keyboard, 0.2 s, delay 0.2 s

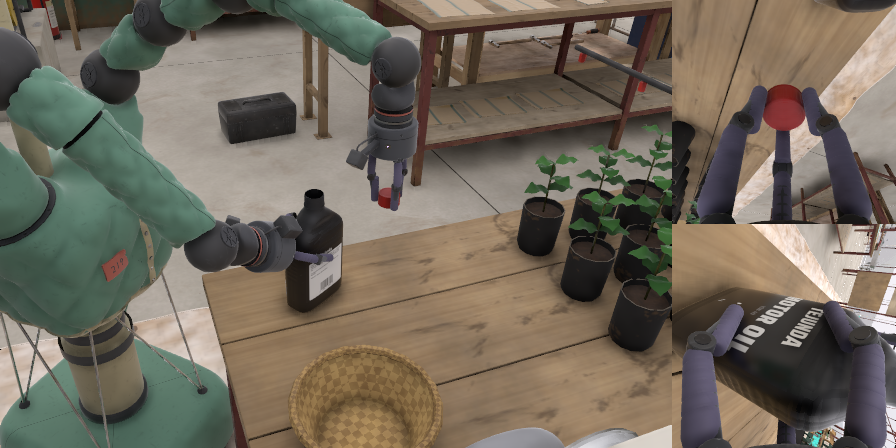R -39 637 858, 55 50 67, -12 -75 65, 79. L 104 558 909, 2 100 0, -97 2 24, 38. Camera 1494, 1 56 83, 100 -2 0

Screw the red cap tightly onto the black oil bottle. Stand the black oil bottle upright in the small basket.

R> x5 L> a32 r28 s13 q6 x8
